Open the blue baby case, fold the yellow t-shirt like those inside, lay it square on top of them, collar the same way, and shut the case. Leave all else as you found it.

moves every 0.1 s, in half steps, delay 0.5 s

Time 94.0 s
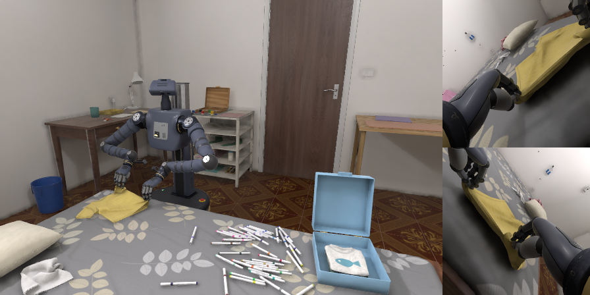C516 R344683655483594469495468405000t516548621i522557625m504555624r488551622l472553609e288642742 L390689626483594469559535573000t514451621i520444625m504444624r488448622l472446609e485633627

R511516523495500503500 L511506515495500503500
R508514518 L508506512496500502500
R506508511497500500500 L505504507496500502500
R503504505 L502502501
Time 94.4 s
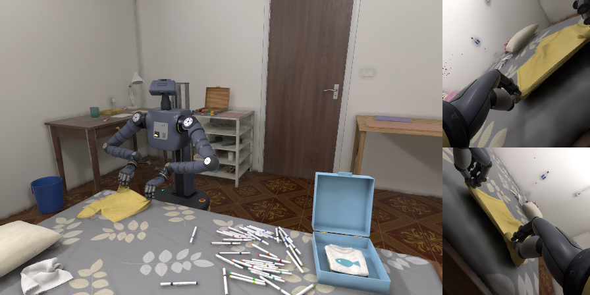C516 R348685661480591464496463407000t516548621i522557625m504555624r488551622l472553609e291645746 L392690629480591464558540571000t514451621i520444625m504444624r488448622l472446609e487636629

R502502501499500502500
R500500500
hold
L500500500
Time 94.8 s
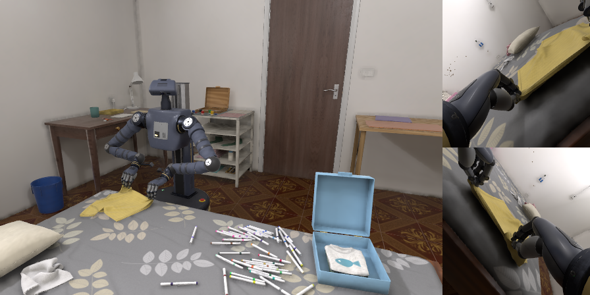C516 R350688665478590462497460408000t516548621i522557625m504555624r488551622l472553609e292647749 L394691632479589461557544569000t514451621i520444625m504444624r488448622l472446609e488637631

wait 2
R497496497501500498500 L500498497504500498500
R495492493504500498500 L498496496507500498500
R494488489505500497500 L497494492510500495500
R492486488507500495500 L494492489512500492500
R489484482510500495500 L493490486516500490500e490478478
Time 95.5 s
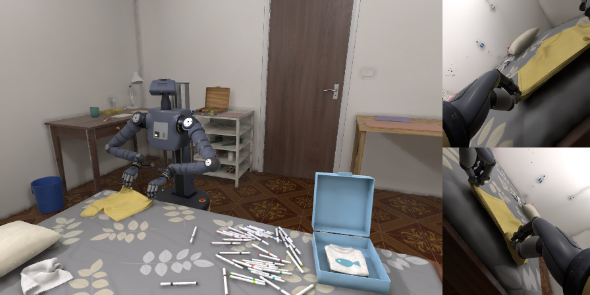C516 R350688665478589461497460409000t516548621i522557625m504555624r488551622l472553609e292647750 L394691632478589460557544569000t514451621i520444625m504444624r488448622l472446609e488638631

R487484478510498495500 L492490485521500489500
R487486478510500495500 L490492484521500489500
R487490478511500494500 L490494484521500489500
R486492474511500494500 L492496482521500489500
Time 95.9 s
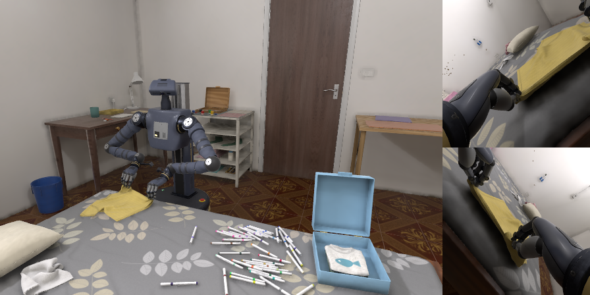C516 R349686664480591464496462407000t516548621i522557625m504555624r488551622l472553609e291645748 L393690631481592466558539572000t514451620i520444625m504444624r488448622l472446609e488635630

R484492473511500494500e487478475 L490496484519500490500
R486492474511500494500e487478475 L490496484519500490500
R486494474511500494500e489482477 L490496484521500489500
R486496474511500494500 L492498482519500487500
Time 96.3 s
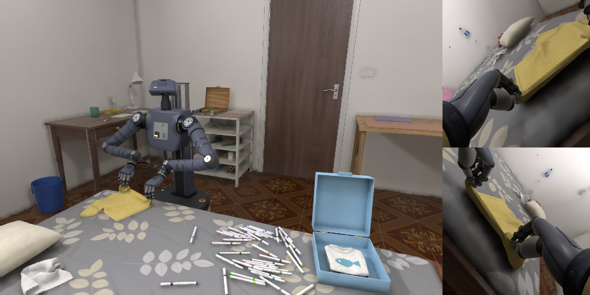C516 R346684660483594471495470405000t516548621i522557625m504555624r488551622l472553609e288643743 L392689628488597479561523576000t514451620i520444625m504444624r488448622l472446609e485630625

R484496473511500494500 L492498482519500487500
R486500474511500494500 L490498484521500489500
R486504474511500494500 L490502484521500489500
R484508476511500494500 L489504482519500490500
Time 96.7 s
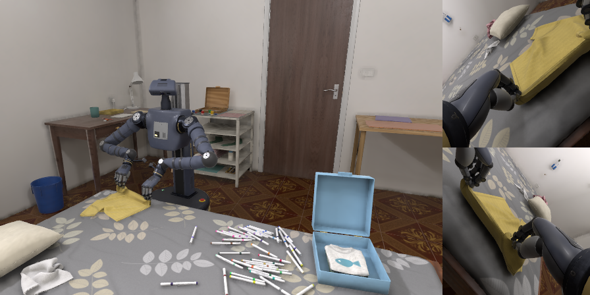C516 R343682654488597479494478403000t515548621i522557625m504555624r488551622l472553609e286639738 L390688625496600494562507578000t514450620i520444625m504444624r488448622l472446609e483626622

R484510476511500494500 L489504482519500490500
R487512475511500494500 L490508484519500487500
R487514475511500494500t506531479 L490508484519500487500
R489516479510500495500 L490510484519500490500e472490489
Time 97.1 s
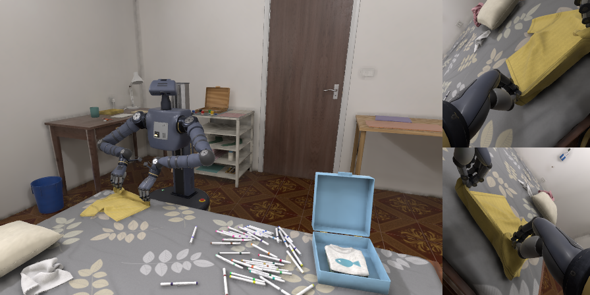C516 R341682649493599487493487401000t515548621i522557625m504555624r488551622l472553609e285636733 L388688622505599509562489578000t514450620i520444625m504444624r488448622l472446609e479623619

R489516482510500495500 L490510484519500490500
R490520484510500495500 L492512482521500489500
R490522484508500494500 L492514485519500487500
R492522488507500495500 L493512486516500490500
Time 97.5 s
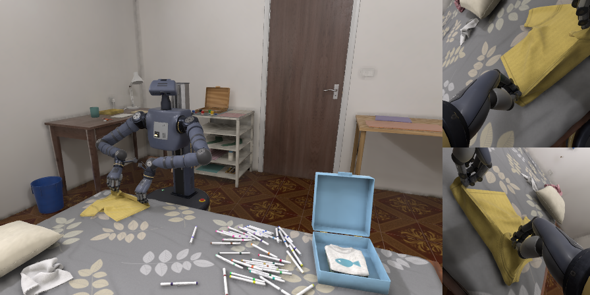C516 R338684644497600495493494400000t515549621i522557625m504555624r488551622l472553609e285635730 L387689619512597522560475576000t513448620i520446624m503443625r488448622l472446609e475621617

R494520492505500497500m501489495 L494512489515500492500
R497516495504500498500 L495510490511500494500
R498512496504500498500 L497508495507500495500
Lt507472481
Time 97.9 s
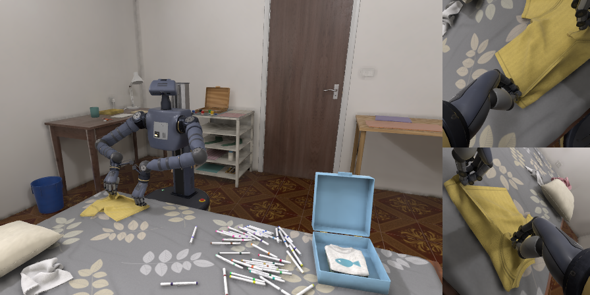C516 R336689640501600503493503400000t515549621i522557625m504555624r488551622l472553609e286635726 L385692616521590538557457570000t513448620i520446624m503443625r488448622l472446609e467620614

R498500499 L500500500
hold
hold
hold
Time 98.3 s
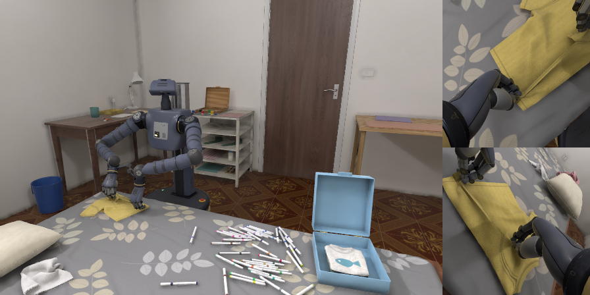C516 R335693638504600507493508401000t516549621i522557625m505555624r488551622l472553609e287636724 L384694614526584547554447565000t513448620i520446624m503443625r488448622l472446609e463621614

R500502500t505527483i498479490m500490495r500501500l500501500 L501500498t506477485i499518491m501510495
R498504499t502510495i498489495m499496498r500504500l500505500 L500500497t504493496i500508497m501505498r500496500l500496500
R498504496t500487502i500504499m499507500r500508499l500509500e498496496 L498500496t502516504i500493501m501495500r500492499l500492500
R497502495t501485504i502502500m500505501r500508500l499508500e498496496 L498498496t501518505i499494501m501497500r500492500l500494500
R497500495t501474504i501511500m500513501r500509500l500512500e498496496 L498494496t501529505i499486501m501488500r500490500l500489500
R497500495t500487503i500505501m500505501l501506500 L498492496t500513502i499494500m500497500r500496500l500496500
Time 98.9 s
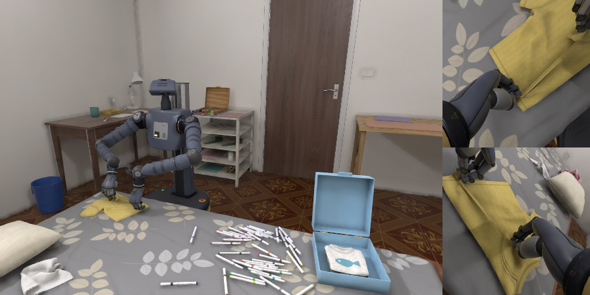C516 R334693638504600508493508401000t515549621i521557625m505555625r488551622l472553609e287636724 L383694614527584547554446565000t514448619i521446624m503443625r488448622l472446609e463621614

R497498495t500488500i500511500m500510500r500511500l500510500 L497494497t500512500i499490500m500492500r500490500l500491500
R498498496r500510500l500508500 L498496499t500506500i500492500m500494500r500491500l500491500
R500496497l500507500 L498496499i500491500
R500494500t500498500m500502500 L498496499i500494500m500497500
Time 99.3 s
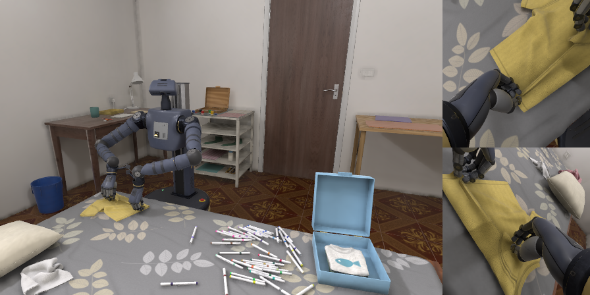C516 R334694637504600508493508401014t515533624i521562625m504562625r488560621l472563609e286635723 L383694613527584547554446565013t515466624i521439625m504437625r488439621l472437609e462621614

R500488500500502500500 L498490499
R498482499 L498484496496500502500
R497470497500502500500 L497474495495500503500
R495460496500504500500 L495464490493500505500i500501500
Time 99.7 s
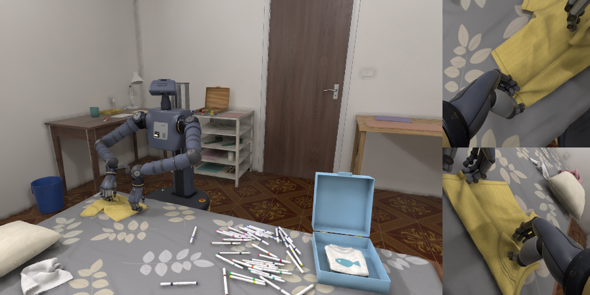C516 R333694636504600508493508401035t515522624i521572625m504572625r488572621l472574609e286635723 L383693613527584547554446565035t515478624i521428625m504428625r488428621l472426609e462621614

R494454495500504500500 L492456488490500505500
R491450492499504502500i500499500 L491454486489500506500i500503500m500501500
R488450489499506502500 L489454485485500508500
R486450488499508502500t500501500i500501500l500499500 L489456482484500510500t500499500i500502500l500501500e508474494
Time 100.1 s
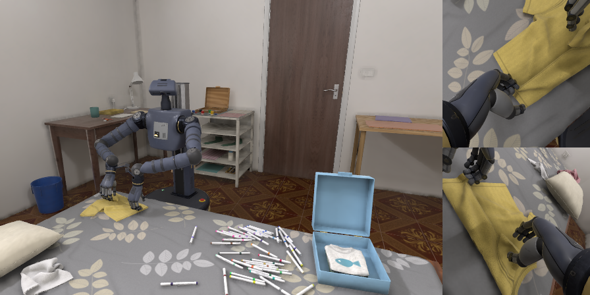C516 R333690636504600508492508401036t515521624i521573625m504572625r488573621l472575609e286633722 L382689612526585546555448566038t515479625i521425625m504427625r488427621l472425609e463619613

R485452487499508502500i500499500m500499500 L487456481484500510500
R482452484499508502500i499500500r500499500 L486456480484500510500i500499500r500502500l500502500
R479454482499508502500t500505499i500497499m500498499 L484456478484500510500t500499500i500501500r500501500l501500500
R479454479499508502500t500501500i500501500m500499500l500499500e493472483 L484458478485500508500i500499500r500502500l500501500
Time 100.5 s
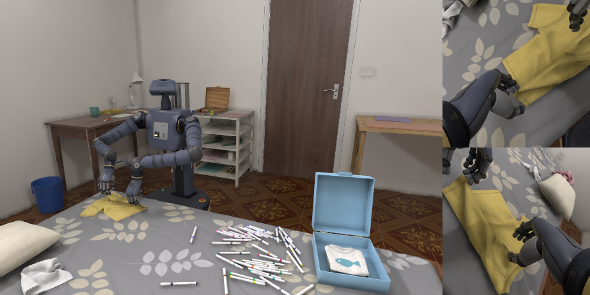C516 R331679634504600507488507401036t515521624i521572625m504572625r488573621l472575609e284630721 L380680609521590538557457570036t515479625i521427625m504428625r488427621l472425609e465616612

R476456476499508502500t500505499i500498500m500499500e495472482 L484458476485500508500t500495499i500502500m500501500r500505500l500504500
R473458473499508502500t500499501i500500501r500499500 L483460474484500510500t500499500i500502500r500501500l500501500
R471460472499508502500t500504500i500498500m500499500 L481462473484500510500t500495499m500502500r500499500l500499500
R470460471499508502500t500499500i500501500l500499500 L480462472484500510500t500501500i500499500m499500500l500498500
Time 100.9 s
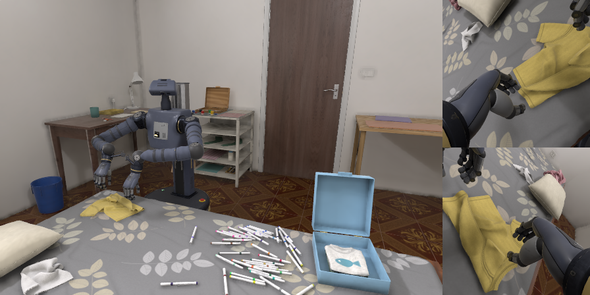C516 R327669631503600505482506402033t515523624i521571625m504571625r488572621l472574609e283626718 L377671604515595526560470574035t515478625i521427625m504428625r488429621l472427609e466611611

R470464471499508502500t500499500i500499500 L481466473485500508500i500501500m500501500
R473472473499508502500 L484474476486500507500i500501500
R480480480 L487480481489500506500
R486484485499502502500t500499500 L491486486493500505500
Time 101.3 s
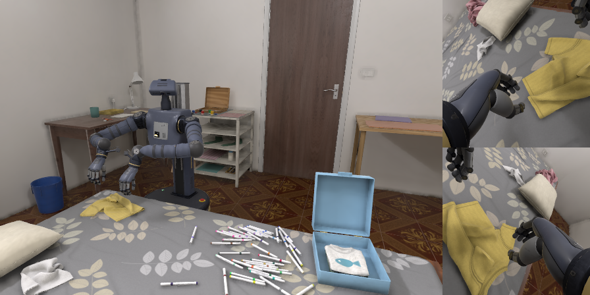C516 R322661626503600505476505403031t515525624i521570625m504570625r488571621l472573609e282622716 L373663598509598516561482577031t515476624i521429625m504429625r488431621l472429609e466609611

R491492492499502502500i500501500 L495492493
hold
hold
hold
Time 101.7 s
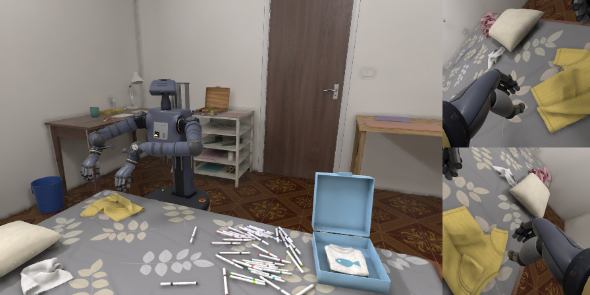C516 R316654620502600504471504404030t515524624i521570625m504570625r488571621l472573609e283618711 L369656592503600505562495578031t515476624i521430625m504430625r488429621l472427609e465607610

L505508507l500501500
L510518516499498502500r500501500
L514528523t500496500i500502500m500501500
L520536528497496500500t500499500i500501500l500501500
L523546531t500494499i500503499m500502499r500501500e517518507
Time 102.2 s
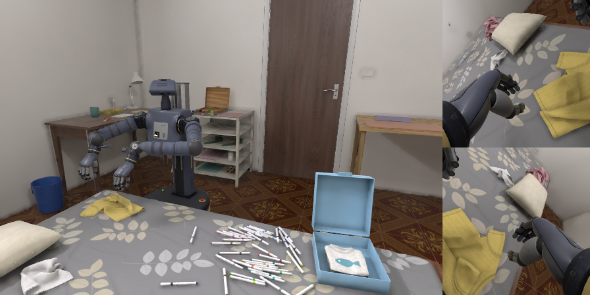C516 R315653619502600503470503405031t515524624i521570625m504570625r488571621l472573609e283617711 L368655591502600504562496578031t515476624i521430625m504430625r488429621l472427609e464606610

L522552533499496502500t500501500i500499500m499500500r500501500e516522509
L520556531499496502500t500497500i500501500m500501500e515526510
L519558530499496502500t500502501i500500501r500501500l500501500e512528511
L516560524497496500500t500495499i500502500
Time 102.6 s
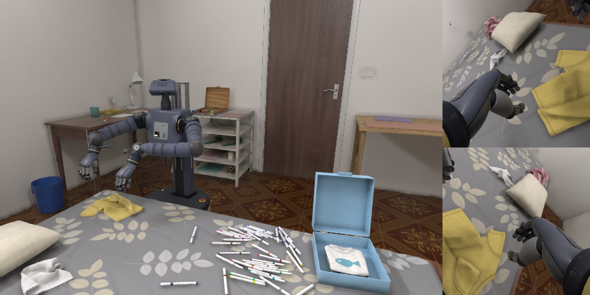C516 R315653619502600503470503405031t515524624i521570625m504570625r488571621l472573609e283617711 L371659595501600503561497579028t515474624i521431625m504431625r488430621l472428609e467609611

L513560519497496500500t500502500i500501500
R500498500 L510562516
L508562512499498502500i500499500
L505558507
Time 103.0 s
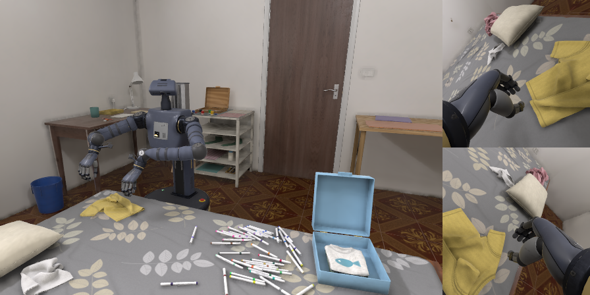C516 R315653619502600503470503405031t515524624i521570625m504570625r488571621l472573609e283617711 L375671601501600501559499581025t515472624i521432625m504432625r488431621l472429609e471615613

L503550505500500500500
L502538504e496512505
L502528501
L500514500
